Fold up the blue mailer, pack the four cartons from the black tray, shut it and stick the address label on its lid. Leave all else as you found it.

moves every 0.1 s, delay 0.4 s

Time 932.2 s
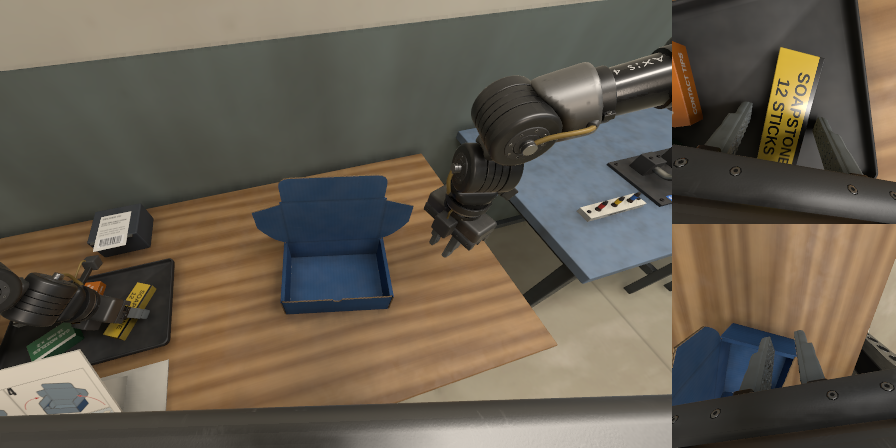C553 R554626330500600500555500417024e607526322 L378671312505597525598500480070e345561259 E498553

L500497500500500500490
L500483500500500500490
L501465501
L506449501
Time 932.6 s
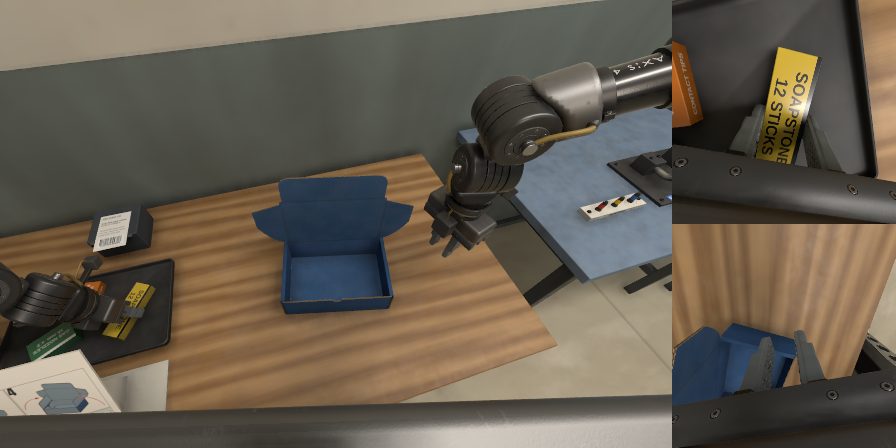C553 R554626330500600500555500417024e607526322 L378671312505597525598500480042e345561259 E498553

L514445502500499499500
L534456505500498499500
L553474509500497500500e510494541
L566489511500497500500e519496564
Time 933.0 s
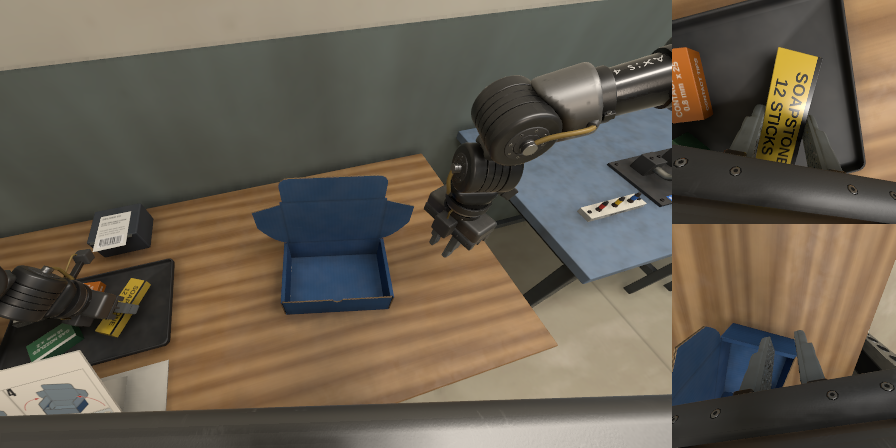C553 R555626330500600500555500417024e607526322 L378663312505597525598500480041e344558255 E498553

L569496511499497500500
L570498510499497500500
L571498510500497500500
L570498510500496500500e562499582
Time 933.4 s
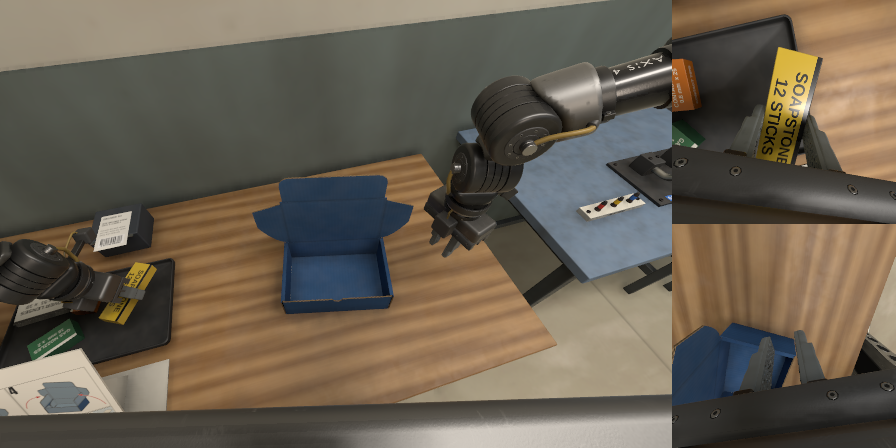C553 R555626330500600500555500417024e607526323 L392648314504596526599500484041e345555259 E498553

L570498510500496500500e572496578
L570498510500496500500e579496569
L569498510500496500500e582496557
L570498510500496500500e584497547
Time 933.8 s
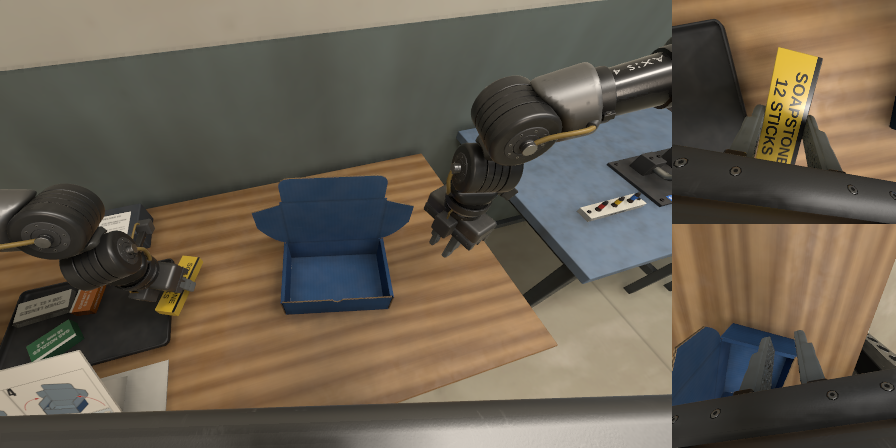C553 R554626330500600500555500417024e607526322 L419648318503597526599500488041e359555289 E498553

L569498510500496500500e584494536
L570498510501497500500e587486528
L569498510501497500500e583486519
L569498510501496500500e577493511
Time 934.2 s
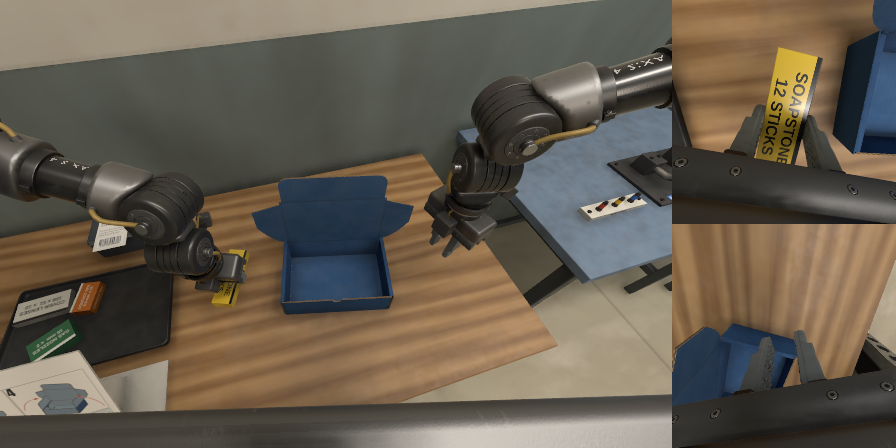C553 R554626329500600500555500417024e606526322 L447647323502597525600500493041e388553317 E498553

L569498510500496499500e568500505
L569497510500496499500e564501499
Re500501500 L568498510500497499500e562503495
L565503510501497500500e560506492
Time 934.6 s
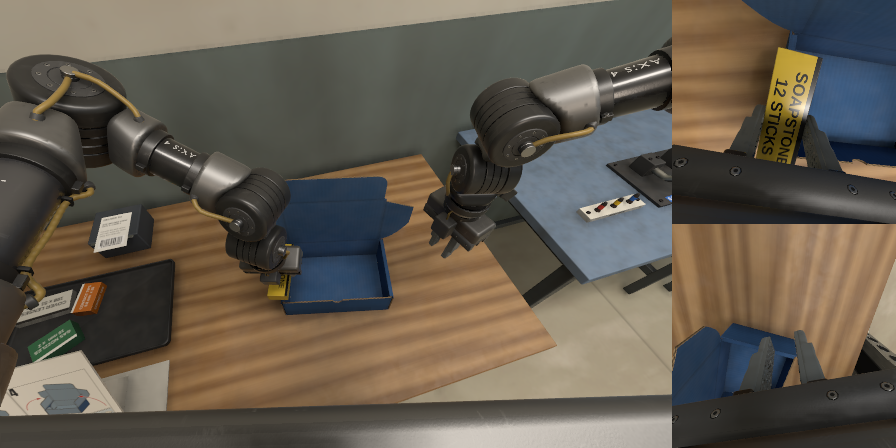C553 R554627330500600500555500417024e606526322 L474648327500597526600500498041e422550329 E498553

L559510509501497500500
L537527507
L515540505e512538494
L500546504e500540496
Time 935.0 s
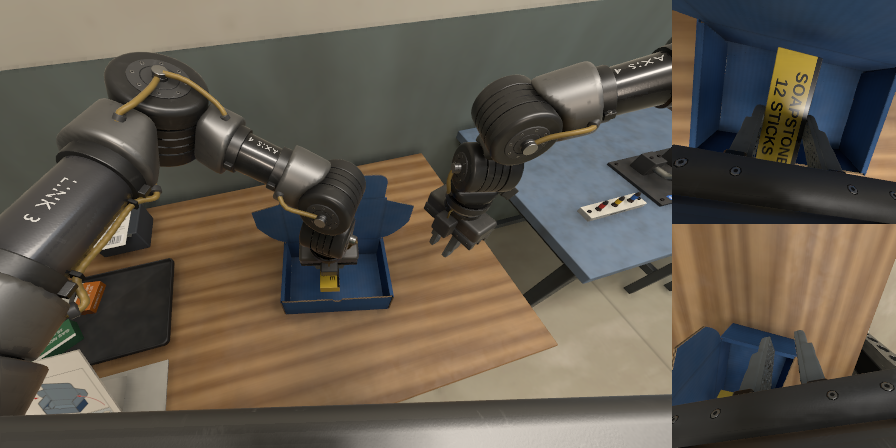C553 R554626330500600500555500417024e607526322 L501647331499597525600500504041e448550329 E498553

L496540503e498533496
L497530501e500522496
L499520499
L500511499
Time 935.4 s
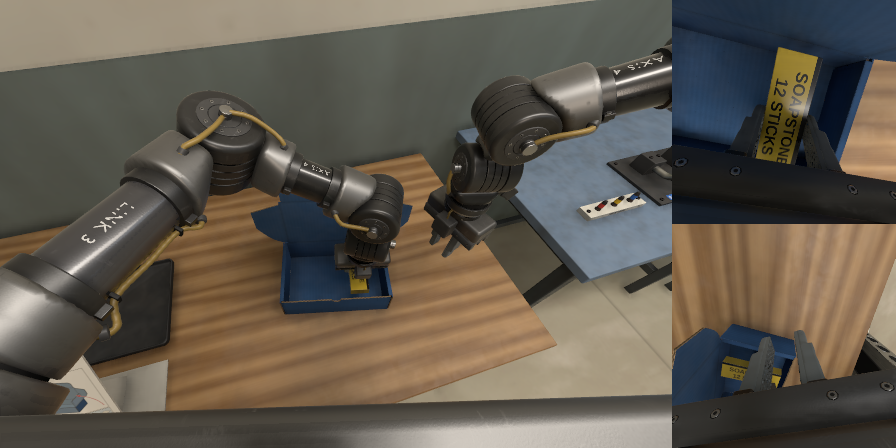C553 R554626330500600500555500417024e606526322 L514658334498597526600500506041e463559326 E498553

L499506500e497510499
L499503500
hold
hold
